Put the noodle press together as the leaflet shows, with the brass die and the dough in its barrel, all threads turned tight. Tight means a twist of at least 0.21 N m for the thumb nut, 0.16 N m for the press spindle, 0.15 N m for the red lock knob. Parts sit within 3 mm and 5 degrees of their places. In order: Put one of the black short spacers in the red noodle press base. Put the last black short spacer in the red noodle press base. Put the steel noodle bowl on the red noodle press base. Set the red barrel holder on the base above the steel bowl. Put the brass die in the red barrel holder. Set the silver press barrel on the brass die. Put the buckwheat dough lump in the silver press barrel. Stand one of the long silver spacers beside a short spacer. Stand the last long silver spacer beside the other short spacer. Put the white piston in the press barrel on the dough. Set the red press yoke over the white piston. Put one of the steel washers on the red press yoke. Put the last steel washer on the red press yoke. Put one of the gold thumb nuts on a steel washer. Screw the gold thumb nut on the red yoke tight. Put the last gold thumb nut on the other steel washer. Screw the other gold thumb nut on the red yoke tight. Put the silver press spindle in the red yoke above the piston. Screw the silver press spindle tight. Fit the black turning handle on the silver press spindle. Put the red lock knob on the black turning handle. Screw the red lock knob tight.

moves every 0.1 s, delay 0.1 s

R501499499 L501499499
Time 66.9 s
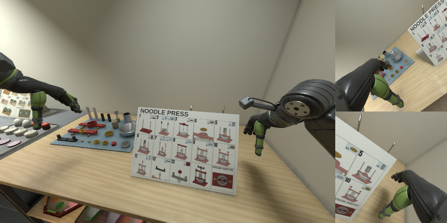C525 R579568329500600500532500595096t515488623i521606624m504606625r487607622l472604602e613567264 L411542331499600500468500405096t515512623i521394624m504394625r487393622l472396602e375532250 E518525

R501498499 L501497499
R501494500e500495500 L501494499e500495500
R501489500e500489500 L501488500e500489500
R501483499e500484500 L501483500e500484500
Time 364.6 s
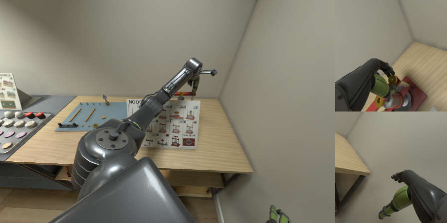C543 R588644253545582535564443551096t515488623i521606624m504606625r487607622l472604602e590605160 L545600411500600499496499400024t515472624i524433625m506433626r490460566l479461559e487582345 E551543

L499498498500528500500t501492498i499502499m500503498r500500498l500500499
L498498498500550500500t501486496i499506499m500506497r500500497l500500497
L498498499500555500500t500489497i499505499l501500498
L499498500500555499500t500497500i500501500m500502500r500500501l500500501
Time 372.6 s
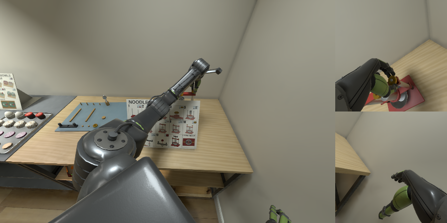C543 R588644253545582535564443551096t515488623i521606624m504606625r487607622l472604602e590605161 L545600412500600499490499400025t515472624i524433625m506432625r490460566l478461560e485584345 E551543

L497498499500554500500t501485496i499507499m500507498r500500498l501500498
L498498500500554499500t500489497i499504499m500505498
L499498500500553499500t498498499i500500499m500501499r500500501l500500501
L500498500501526499500t498505500i500496500m500498500r500500502l500500502
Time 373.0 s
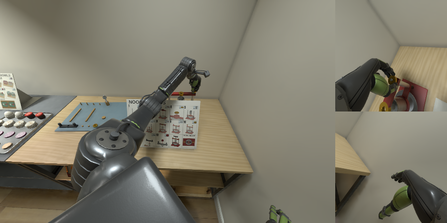C543 R588644253545582535564443551096t515488623i521606624m504606625r487607622l472604602e591605161 L545600411499600499422498437020t518470624i523435625m507433624r490460564l479461557e480581347 E551543

L501498500501482499500t497506501i500495501m500497501e504510496
L500498499500454500500t497505501
L500499498499446500500t498501501i500500501m500500501
L501499498500445500500t500495500i500505500m500505500
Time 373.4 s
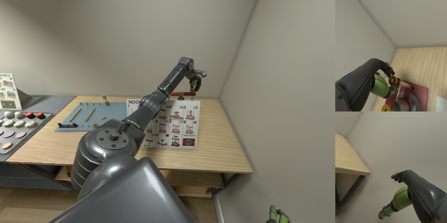C543 R588644253545582535564443551096t515488623i521606624m504606625r487607622l472604602e591605160 L545600412499600499444499417031t515476625i523430626m507431625r490460566l479461559e482585345 E551543

L502498498500445501500i500506500
L501498498500473501500t501493498i500503499m500503499
L500498498500517501500t501488497i500504498m499505498r500499498l500500498
L498499498500546500500t501483495i499507498m499508497r500500497
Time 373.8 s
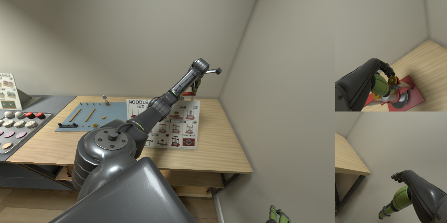C543 R588644253545582535564443551096t515488623i521606624m504606625r487607622l472604602e590605161 L545600412500600499492499400022t515471624i523435625m507433626r490460566l479461559e487585344 E551543

L497498499500554499500m500508497r500500497l501500497
L498498500500555499500i499507498m500508497r500500497
L499498500500554500500m500509497r500500497l501499498
L500498500501541499500t499485495r500500497l501499498
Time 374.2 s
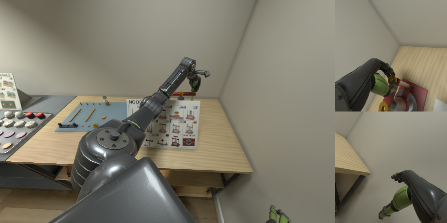C543 R588644253545582535564443551096t515488623i521606624m504606625r487607622l472604602e591605161 L545600411498600499417498444019t517470624i524436625m506434625r490460561l479460556e481581347 E551543

L500497500501520498500m500508497r500500497l500500498
Lt498484495m500507497l500500498
Lr500499497l500500498
L500498500500500500500
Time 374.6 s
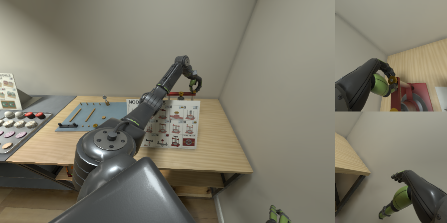C543 R588644253545582535564443551096t515488623i521606624m504606625r487607622l472604602e590605161 L545600411500600500409500460019t517470624i524437625m506435625r490460559l479460553e482580348 E551543

Lt497484495l500499498
hold
L500499499i499505499r500499499l500499499
hold
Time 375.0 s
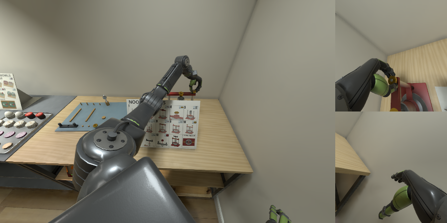C543 R588644253545582535564443551096t515488623i521606624m504606625r487607622l472604602e590605161 L545600411499600500409500460019t516470624i524437625m506435625r490459557l478459551e482580348 E551543

hold
Lr499498499
L500498500500492500500t498490497i500503499m500505498r500499500
L500498500499473500500t500498500i500501500m500501500r500501500
L500498501499457500500t500502500i500498500m500498500
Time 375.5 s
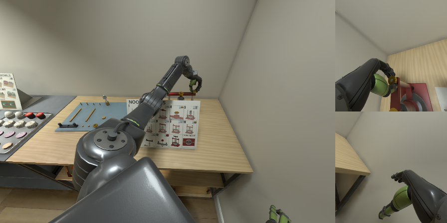C543 R588644253545582535564443551096t515488623i521606624m504606625r487607622l472604602e590605161 L545600411500600500417499444020t515471624i524437625m506434625r490458556l478459551e480582347 E551543

L500498501500450501500t501503500i500496500m500496500
L500499499500449501500t500494499i500502500m500503499r500501510l501502508
L501499499500449500500t501487497i499507499m500507498r500501508l501502507
L501498499501465500500t502481495i499510498m499510497r500499502l500500502
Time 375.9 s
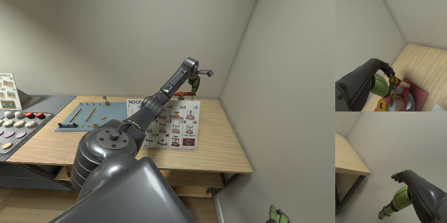C543 R588644253545582535564443551096t515488623i521606624m504606625r487607622l472604602e591605161 L545600412500600499469499405023t514472624i524435625m506434625r490460562l479460555e486585344 E551543

L501498499501506501500t503480495r500500497l500500498
L500499499500541501500t504481495r500500497l501499498
L500498500500554500500r500500497l501499498
L500499500500556499500t502489497i499505498m500503499r500500499l500500499
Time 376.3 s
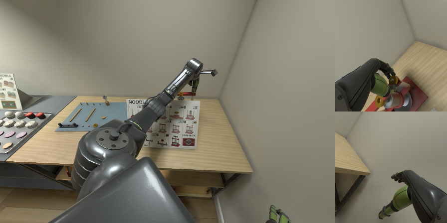C543 R588644253545582535564443551096t515488623i521606624m504606625r487607622l472604602e591605161 L545600412499600500443499418020t514471624i524436625m506436624r490459560l479460554e482584346 E551543

L500499499500555499500t499498500i500501500m500501500r500500501l500500501
L501498499500541499500t498502500i500499500m500498500l500501501
L501498499500501499500t498504500i500497500m500496500
L500498498500465500500t499504500i500496500m500495500
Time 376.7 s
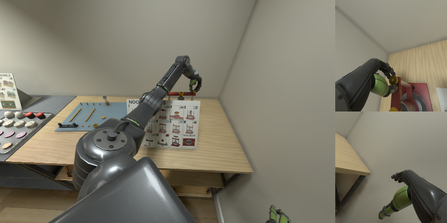C543 R588644253545582535564443551096t515488623i521606624m504606625r487607622l472604602e590605160 L545600412499600500409499458024t514474625i524435626m506435624r490459561l479460555e481579347 E551543

L499499497500449500500t500502499m500498500
L500498498500445500500t502496500i499502500m501501501r500500505l500501505
L502498498500445500500t502491499i499504499m501502500l500500504
L502498499501455500500t501495500i500505500m500504501l500500503
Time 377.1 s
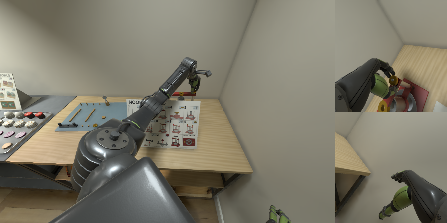C543 R588644253546582535564443551096t515488623i521606624m504606625r487607622l472604602e591605161 L545600412500600499463499407026t514474625i524433626m506433625r490460564l479461558e485584345 E551543

L501499499501495501500t501495498i500503499m500502499
L500499499500535501500t503488497i499505499m500504498r500500498l501500498
L498499499499552500500t503482495i499507498m500506497r500500497
L498498499500555499500t501488497i499505499m500504499r500500498
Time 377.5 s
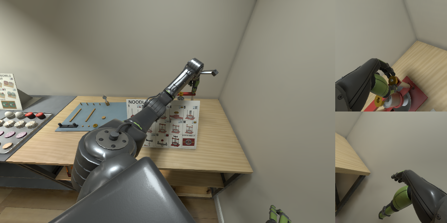C543 R588644253545582535564443551096t515488623i521606624m504606625r487607622l472604602e590605161 L545600412499600499455499411022t515472624i524435625m506435624r490459564l479461558e481584346 E551543

L499498500500554499500t499498499i500502499m500501500r500500501l500500501
L501498500500546499500t499503500i500499500m500498500r500500502
L501498499501508499500t498505500i500497500m500496500r500500502e505498501
L500498498500468500500e501520492
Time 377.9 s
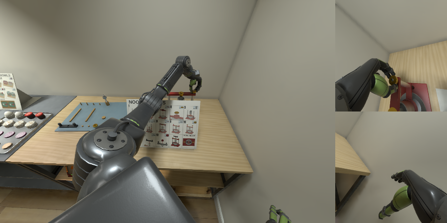C543 R588644253545582535564443551096t515488623i521606624m504606625r487607622l472604602e590605160 L545600412499600499409499459025t515474624i524434625m506434625r491460565l479461558e482579347 E551543

L499499498500449500500t499501500l500500501
L500498498500445500500t501494500i500504500m500504500
L501498498500444500500t501495500
L502498498500452500500t501495500
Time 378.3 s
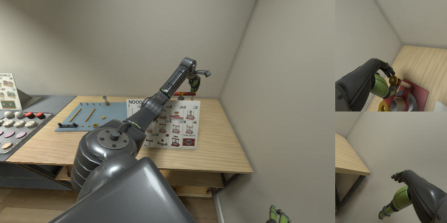C543 R588644253546582535564443551096t515488623i521606624m504606625r487607622l472604602e591605161 L545600412500600499461499408025t514474624i524434625m506434625r491460566l479461559e486586344 E551543

L501498499501491501500t501495499m500500499
L500499499500531501500t502488497i499504499m500503499r499500497l500500498
L498499499500551500500t502486496i499505498m500505498l501500497
L497498500500555500500t500489497i499503499m500504499r500500498l501500498
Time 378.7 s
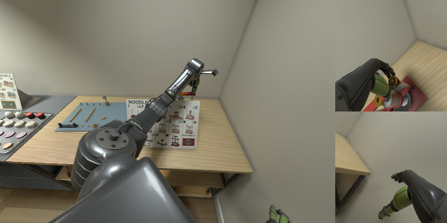C543 R588644253545582535564443551096t515488623i521606624m504606625r487607622l472604602e590605161 L545600412499600499457499410021t516471624i524436625m506434625r490460564l479461558e483586345 E551543

L498498501500554500500t498498500i500501500m500501500r501500501l500500501
L499498501500549499500t497503501i500498501m500499500r501500502
L499498501500514499500t497505500i500496500m500496500r500500502l500500502
L500498499500473499500
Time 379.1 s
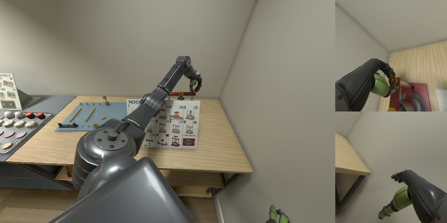C543 R588644253545582535564443551096t515488623i521606624m504606625r487607622l472604602e590605161 L545600412499600500408499460024t517474625i524435626m506434625r491460564l479461558e483579347 E551543

L500499498500451500500m500499500
L500498497500446500500t500495500i500503500m500502501r499500501
L501498497500445500500m500504500
L502499498500448500500m500504500r500500501
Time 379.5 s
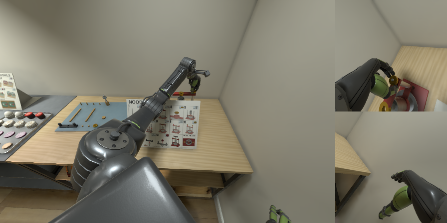C543 R588644253546582535564443551096t515488623i521606624m504606625r487607622l472604602e591605160 L545600412500600499457499410026t515474624i524434625m506432625r490460566l479461559e485586344 E551543

L502498499501482500500t501496499m500501500
L500498499500525501500t501490497i499503499m500503498r500500497l500500498
L497499500500549501500t502484495i499506498m500507497l501500497
L496498500500555500500t500487497i499504499m500505498r500500498l501500498
